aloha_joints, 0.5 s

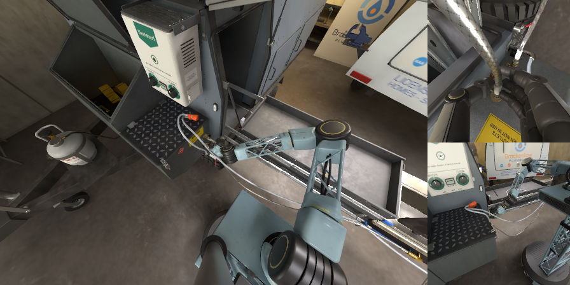R joints -1 89 58 125 -161 58 -34, 430 557 937, 36 62 -69, -88 -1 -47, 14, tips 0 -21 176, 30 9 178, 0 16 178, -30 12 178. Torso joints 718. Base. Camera -6 245 1853, 41 31 -86, 61 -80 0
[-0.017, 1.552, 1.019, 2.179, -2.813, 1.018, -0.590, 0.09, 0.000, -0.021, 0.176, 0.030, 0.009, 0.178, 0.000, 0.016, 0.178, -0.030, 0.012, 0.178, 0.718, 0.000, 0.000, 0.000]

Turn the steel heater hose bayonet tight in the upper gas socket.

[-0.017, 1.552, 1.019, 2.179, -2.813, 1.019, -0.590, 0.00, 0.000, 0.004, 0.165, 0.030, -0.005, 0.172, 0.000, 0.002, 0.173, -0.030, -0.002, 0.172, 0.718, 0.000, 0.000, 0.000]
